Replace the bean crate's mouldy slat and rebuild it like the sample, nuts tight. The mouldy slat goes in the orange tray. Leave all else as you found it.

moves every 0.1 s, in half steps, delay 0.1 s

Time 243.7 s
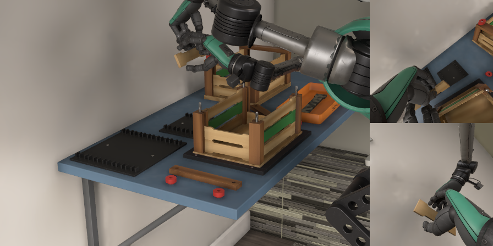C520 R494599661421534550471406519044t515517624i524576625m506577625r490541566l478539559e596610697 L499597674528595485580469449002t516462624i523444625m506445625r490458556l478458551e522561588

hold
R505498497
R516494490
R531486481
R545480472e502494504
R551478475
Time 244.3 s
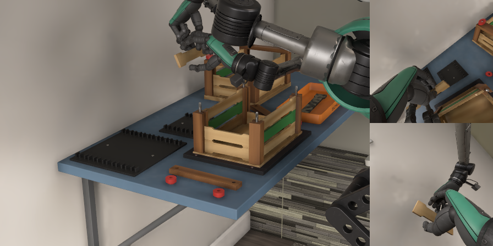C520 R497598659421534550471406519044t515517624i524576625m506577625r490541566l478539559e597610697 L499597674528595485580469449002t516462624i523444625m506445625r490458556l478458551e522561588

R546482488 Lt501485495i499507497m499509495r500499500
R543490517
R548496559e557494551
R555500588e583486569
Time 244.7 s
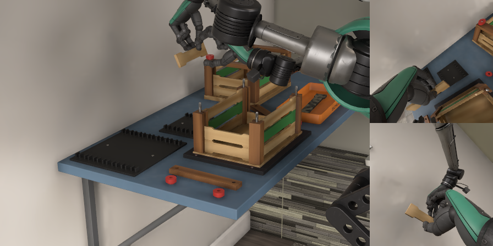C520 R507594657421534550471406519044t515517624i524576625m506577625r490541566l478539559e600610700 L499597674528595485580469449003t515463624i523445625m506446625r490457556l478458551e522561587

R556500599e598480569
R556500599500498497500e609476562
R556500596498496493500e621468557
R556502596496490489500e635456550 L504502498500504500500
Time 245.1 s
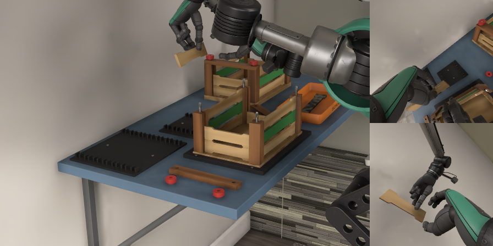C520 R519594676420535550471406518044t515517624i524576625m506577625r490541566l478539559e620606714 L499597674528595485580469449003t515463624i523445625m506446625r490457556l478458551e522561588

R554502595494484482500e649440538 L511502499502510501500
R552504591493480477500e651432519 L524506499503520503500
R548502577491478472500 L535506495507528503500
R543502568490476471500 L545510492509534502500
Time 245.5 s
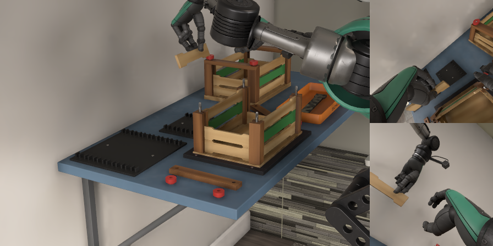C520 R529596693420544541460410518044t515517624i523576625m506577625r490541566l478539559e650594722 L501597674526595484578469445003t515463624i523445625m506446625r490457556l478458551e521562586

R538504564491474470500 L545512492510536500500
R535504562491476472500 L543512494510536500500
R531502554492478475500 L539512496509532502500
R528502545492480478500 L537510496509528502500
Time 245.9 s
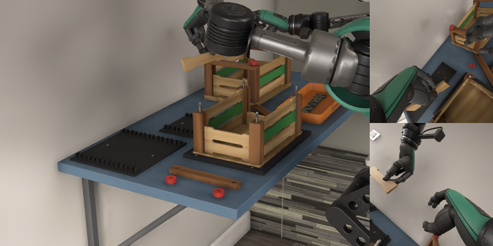C520 R539598709427564523437424514044t515517624i523576625m506577625r490541566l478539559e672584718 L511600673520597485560476423002t515463624i523445625m506446625r490457556l478458551e518565579

R524502537494482479500 L532508495507526501500
R520504532495484481500 L529508495507524501500e494506482
R518506525497484482500 L529508495504522501500
R518508522496482479500 L529508495506524502500
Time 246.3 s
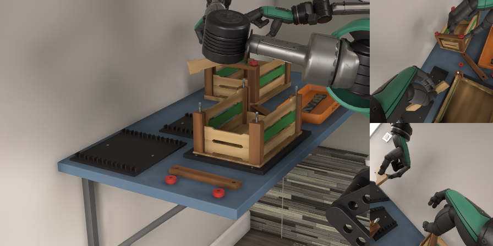C520 R544599717436576511425435508044t515517624i523576625m506577625r490541566l478539559e679581715 L518602672516598487544481412002t515463624i523445625m506446625r490457556l478458551e516568574

R521510519497480475500 L537510496507530501500t500484494m500508496
R520512511499476473500 L541510494510534500500
R518518499501474473500 L543512494510536500500
R516520490503472471500 L545512492510536503500
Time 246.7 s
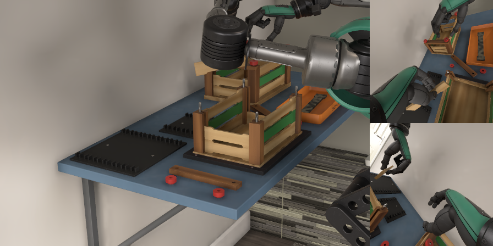C520 R549601721448586502414448498044t515517624i523576625m506577625r490541566l478539559e678581715 L525604672512599489525487404002t515463624i523445625m507446625r490457556l478458551e514571571

R514524483504472470500 L546512494512536502500
R512526482504474470500 L546512494512538502500
R511528480504474470500 L546514494510538500500e498518490
R511538480505476471500 L546514494510536500500
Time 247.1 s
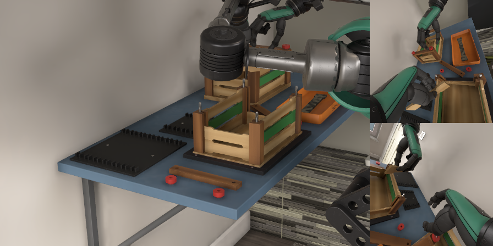C520 R553607718468595496408468480044t515517624i523576625m506577625r490541566l478539559e672582717 L534607670508600495498495400002t515463624i523445625m507446625r490457556l478458551e513576569

R508564483507480472500 L548512492512536502500
R506592487506486474500 L548514492512538502500
R502606491505492481500 L545512492512538502500
R500610497506498487500 L545516498512536502500
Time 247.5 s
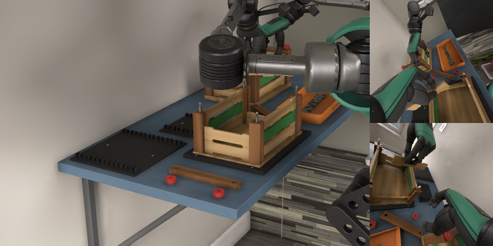C520 R555620715488599496407488465044t515517624i523576625m506577625r490541566l478539559e665584720 L544610669505600501471502404002t515463624i523445625m507446625r490457556l478458551e513580567

R500606500504500488500e483512505 L546528506509532502500
R500594500503500490500e482512503 L546540514507526501500e504524521
R499572502503500493500 L532542518504514501500
R498548499 L518530519
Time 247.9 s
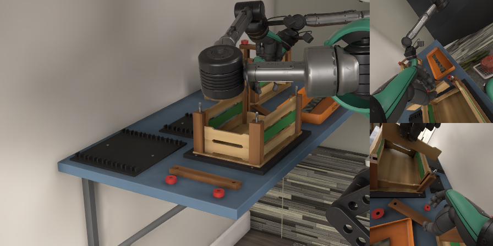C520 R555642715498600499407498464044t515517624i523576625m506577625r490541566l478539559e661587721 L554616670505600506450508414002t515463624i523445625m507446625r490457556l478458551e513586570

R500524497 L508518509
R503506500503502500500
hold
R500498500500500500500 L500498500
